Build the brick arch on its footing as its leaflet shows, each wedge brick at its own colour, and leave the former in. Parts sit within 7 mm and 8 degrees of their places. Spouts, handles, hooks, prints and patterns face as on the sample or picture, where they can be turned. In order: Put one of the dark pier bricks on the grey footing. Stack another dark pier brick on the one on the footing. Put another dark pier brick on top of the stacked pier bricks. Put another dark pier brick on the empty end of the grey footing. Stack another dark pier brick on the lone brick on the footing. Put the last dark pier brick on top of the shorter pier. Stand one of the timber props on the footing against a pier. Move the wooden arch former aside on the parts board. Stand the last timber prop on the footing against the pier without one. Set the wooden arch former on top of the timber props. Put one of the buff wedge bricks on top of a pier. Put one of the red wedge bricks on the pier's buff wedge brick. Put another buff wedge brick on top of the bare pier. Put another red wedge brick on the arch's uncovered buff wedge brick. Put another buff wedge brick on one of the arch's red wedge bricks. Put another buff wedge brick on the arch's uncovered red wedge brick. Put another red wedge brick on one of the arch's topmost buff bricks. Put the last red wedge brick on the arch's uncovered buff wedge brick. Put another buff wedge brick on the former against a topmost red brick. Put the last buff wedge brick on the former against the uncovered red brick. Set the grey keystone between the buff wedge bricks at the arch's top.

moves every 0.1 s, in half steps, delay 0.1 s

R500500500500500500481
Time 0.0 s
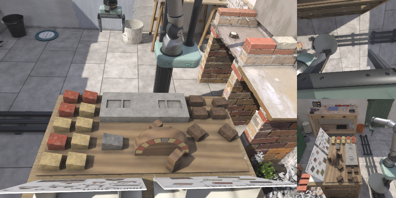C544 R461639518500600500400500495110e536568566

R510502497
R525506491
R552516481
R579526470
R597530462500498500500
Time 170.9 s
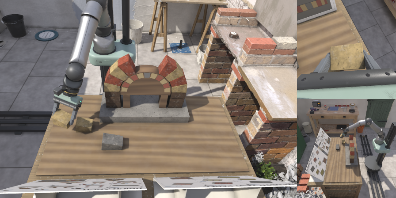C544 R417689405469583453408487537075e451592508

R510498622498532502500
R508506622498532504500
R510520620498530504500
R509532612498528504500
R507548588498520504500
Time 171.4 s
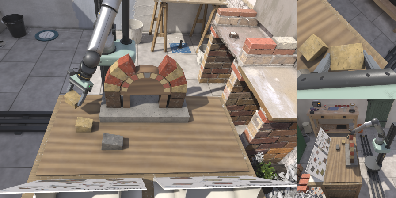C544 R420693438455581462423486562075e472587524

R506558560498512502500
R503550532
R501532512
R500516502
hold
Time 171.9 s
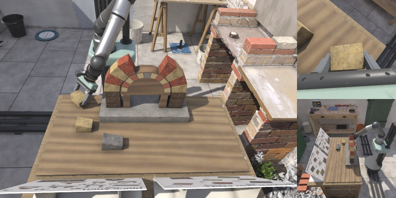C544 R420705447453580464426486566075e481593522

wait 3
R502498500
hold
R502498500500500502500
hold
hold
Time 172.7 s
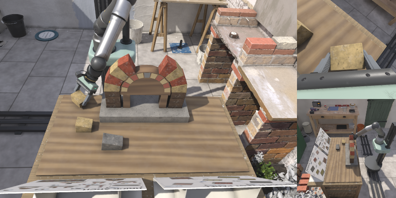C544 R421705447452580464426486566075e481593522

hold
R500510502
R498520502
R498520502
R500512502
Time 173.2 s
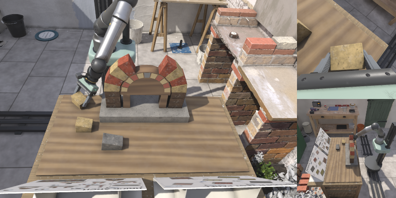C544 R420708447452580464426486566075e482596520

R502504502
hold
hold
R500502500500500500516
hold
hold
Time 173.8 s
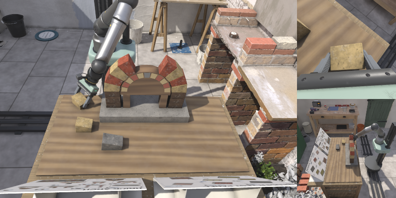C544 R421709447452580464426486566090e483596520

hold
R502490502
R509474505
R513460511495506490500
R514454515490516477500
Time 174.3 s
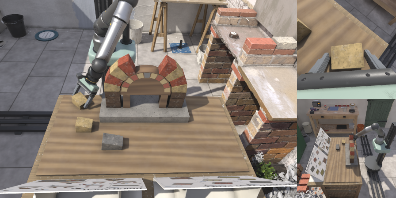C544 R422705448453580464427487567091e481592524

R508462515484524461500
R501480512479532450500
R493492507481534448500
R492496505485530455500
R494496505488526461500
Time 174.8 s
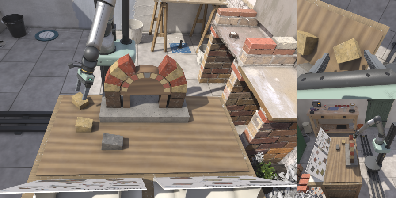C544 R422699451477588459449525583091e453577530

R496498504492524463481e406482509
R494500505494524462500
R494500505494522464500e415494513
R492498505494522464500
R494498505496526460500e419500514
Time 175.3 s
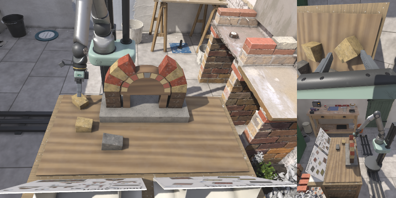C544 R421698452498590456482543588072e429574533

R492498505500528456500
R494498505499528452500e433508511
R490496505503534445500
R491496507506536439500
R489496507508536437500e442518500
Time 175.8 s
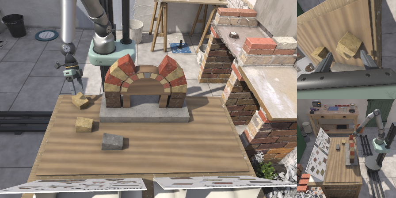C544 R419697454525584453529540587072e412576536

R487496507512536437500e443522496
R487496507516532438500
R483496510515526446500
R475498513511516467500
R473500513505506485500
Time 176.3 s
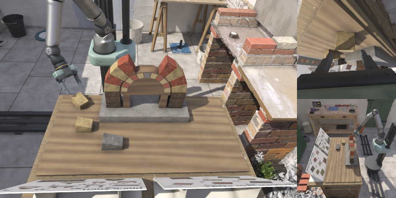C544 R415696456553568450566503575072e399582534

R483500508
hold
hold
hold
R519522484
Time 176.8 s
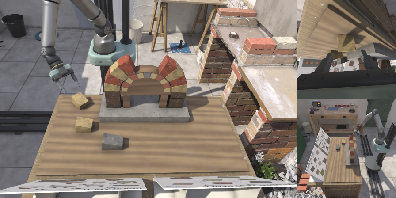C544 R412696458555567450567500574072e398582534

R537544468500498500500
R542552462
R539546466
R532536475
R520524482
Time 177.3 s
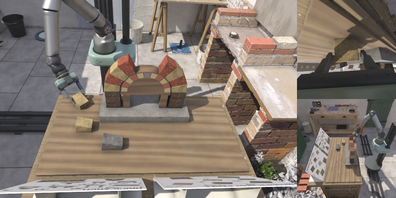C544 R421707449556567451566500575072e394591524

R511512491
R506506495500500500460
R502504498500500500460
R502502498500500500460
R502504498500500500490
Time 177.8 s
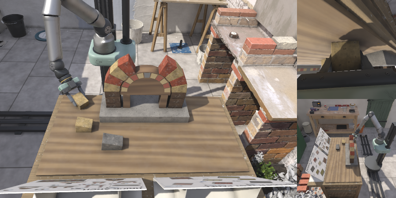C544 R423710447556567450566500575056e393593522

R502504498500500500490
R502504498500500500490
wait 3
R502484498
R502462498
R500424500500498502500
R498394504501498506500
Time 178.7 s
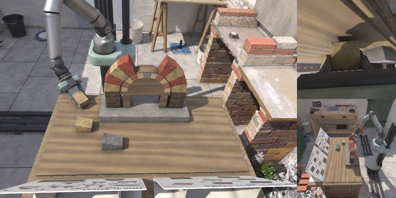C544 R423702447555567451566500575056e399587526

R506384518501496514500
R514390537502492520500
R524408562502490524500
R533426585505488528500
R540440599505486530500
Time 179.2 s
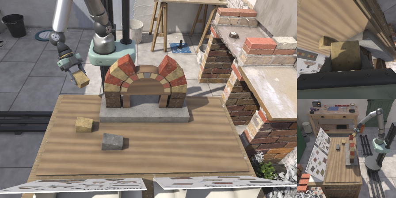C544 R428674460544579457559511580056e424569551

R546450600507486529500
R559448589507486529500
R572440573507484529500
R582432554509484529500e572508595
R586428536509484529500e559512570
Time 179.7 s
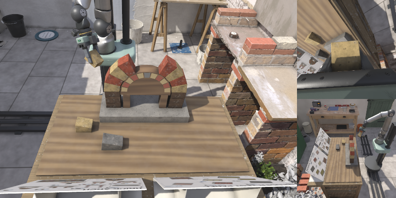C544 R446658482525591467543520588056e446566582

R588428517511484527500e540510542
R591424505511484527500
R592424491511484527500
R593426483511484525500
R586432471512484523500
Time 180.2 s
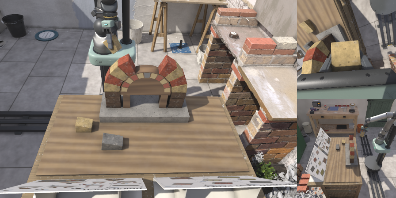C544 R471638483503598479524520595056e451567583

R579436464512484523500
R568442455512484519500
R559450448510486517500e438520337
R552456439510488517500
R555460426512486521500
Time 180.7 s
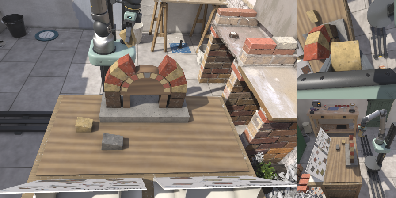C544 R489623470486599490507511599056e436570543

R547464411514486521500
R545484407512488517500
R539500410510490515500
R525524427507492511500
R511554447503494506500
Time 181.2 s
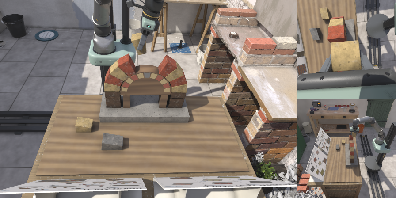C544 R501622447471596499496500600056e457592510

R497552470500498502500
R493536489
R496518498
hold
hold
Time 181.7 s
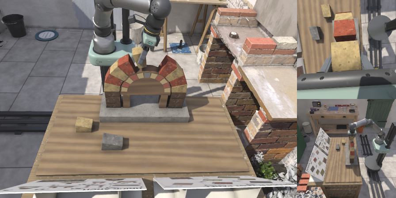C544 R500631443470596499495500600056e456594507

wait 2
R498500500
R492512499
R486524499
R486524499
R492518501
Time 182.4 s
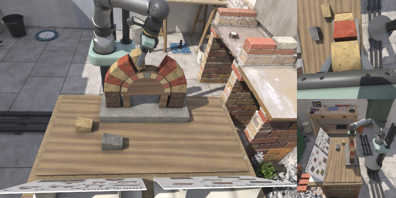C544 R498635442470596499495500600056e453593507

R496512500
R496506500
hold
hold
R500498500
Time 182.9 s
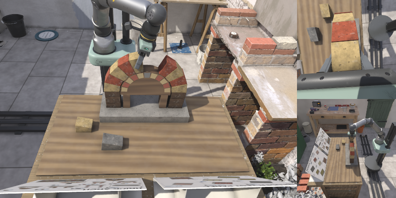C544 R497638442471596499495500600056e452593508

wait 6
R500500502498500500516
hold
hold
R500502498
R500492500
R504474500
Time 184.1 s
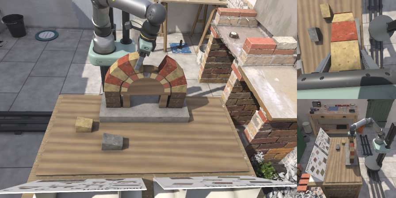C544 R497637443470596498495500600072e452592508

R502448502
R490422505
R461412508
R425424510
R398444500
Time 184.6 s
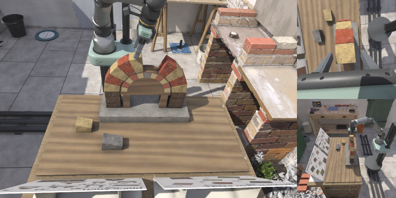C544 R491620444471596498495501600072e451588512

R388462487
R389478471502498502500e448492505
R388488463e451502493
R391500457506486495500
R399508458511462491500
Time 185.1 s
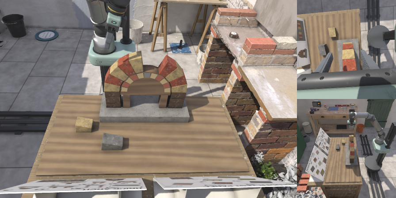C544 R461612437471596499493499600072e436586514

R413520458515442486500
R434532464516430482500
R446542467514424480500
R453550471512422481500e440526484
R459556472508422481500e438528484
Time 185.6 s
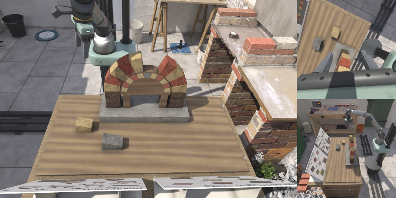C544 R440620427487599499436492576072e421591509

R465560473506422481500e442530486
R472562477502422482500
R476568476500422480500
R478568478498422480500
R482570478494424480500
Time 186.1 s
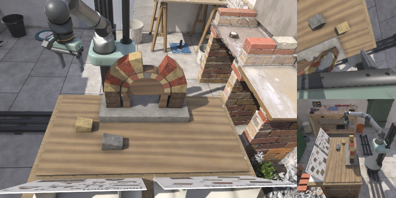C544 R431638420507600500401507511072e406600506

R484572480490424481500e446552485
R486572481488424479500e446558483
R486572481486424479500e450560487
R488572483482424480500
R490572483478424480500
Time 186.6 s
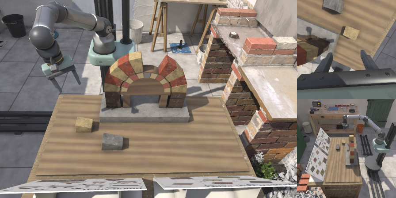C544 R427658415526597501422521441072e392616501

R490572483476426478500
R492574483474428479500
R492574483470430479500e470578483
R496580482470436481500
R498592482474448484500
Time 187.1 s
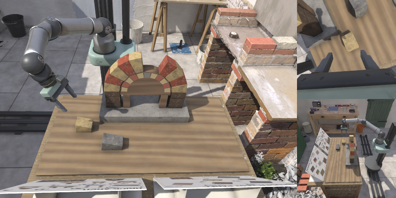C544 R425678410544590502483510402072e384636497

R503584486483464490500
R507560491491484495500
R508534497
R504514500
hold
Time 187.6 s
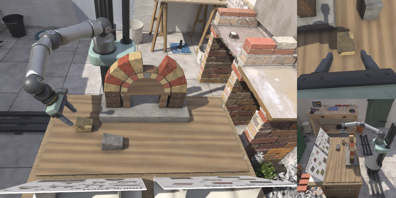C544 R426695407550587502506500400072e383645495

hold
R514522503
R526546503e496526498
R532554503
R528550503
